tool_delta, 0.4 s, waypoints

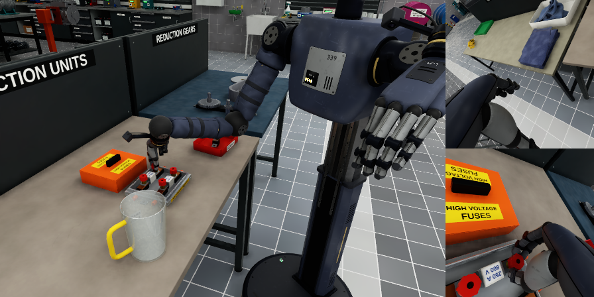R -237 597 962, 0 100 0, -36 0 93, 21, tips 15 28 124, 24 64 126, 6 64 125, -10 42 56, -22 42 51. L 243 212 391, 0 100 0, 82 0 58, 96, tips 15 12 123, 21 -106 124, 4 -106 125, -13 -107 122, -28 -104 102. Base. Camera 659, 1 48 88, 100 -2 0

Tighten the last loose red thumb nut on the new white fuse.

R500499499500500500510t500496500i500507500m500506500r500499502l500499501 L500501500 B500500500
